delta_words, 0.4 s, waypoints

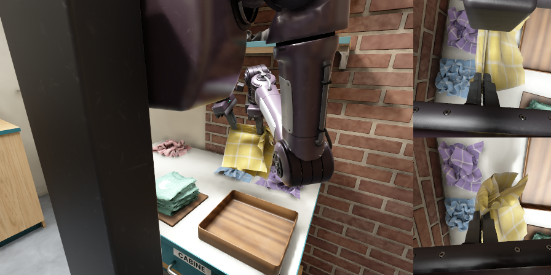R 205 222 762, 21 94 28, -44 35 -83, 3. L 116 221 809, 46 88 12, -44 34 -83, 3. Base. Camera 530, 0 32 95, 100 -1 0

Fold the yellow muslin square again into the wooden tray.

R left 5 away 5 tipaway 0 open 1 L left 5 down 1 away 6 tipaway 0 open 1 B470450449
